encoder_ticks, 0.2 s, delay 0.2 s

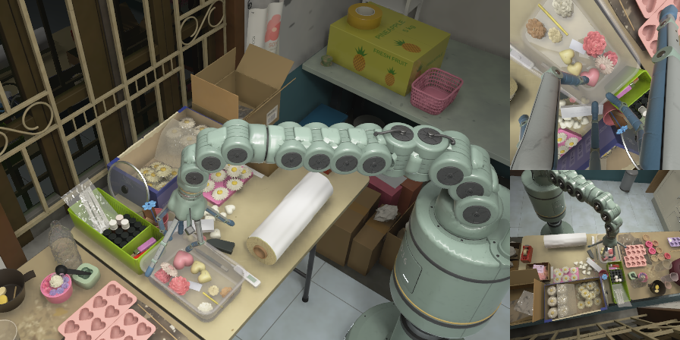R joints 21 29 -9 -1 -1 29 50, 724 -112 851, 18 -5 -98, 58 -81 14, 46, tips 0 -29 191, 138 -45 166, 17 23 192, -17 23 192, -137 -44 167. Torso joints 103. Camera 659 782 1977, -10 -71 -70, -99 12 2
2290,2375,1951,2039,2039,2374,2616,46,0,-29,191,138,-45,166,17,23,192,-17,23,192,-137,-44,167,103

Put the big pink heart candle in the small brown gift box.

2277,2396,1958,2027,2022,2372,2617,46,0,-30,191,138,-45,166,17,24,191,-17,23,192,-140,-46,164,103
